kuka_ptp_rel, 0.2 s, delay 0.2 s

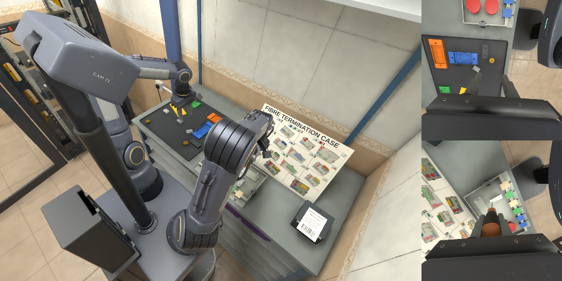R joints -47 25 -38 104 -6 60 128, 419 -140 190, 0 0 -100, -92 40 0, 29. L joints 21 9 34 107 -26 73 -67, 383 221 233, -1 0 -100, -100 0 1, 46. Torso joints 575. Base. Camera -74 -364 902, 48 44 -76, 69 -72 2

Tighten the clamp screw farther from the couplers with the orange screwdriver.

R: PTP_REL {A1 3.59, A2 -0.90, A3 5.00, A4 0.07, A5 -2.41, A6 0.23, A7 -20.05}
R: GRIP(0.0)
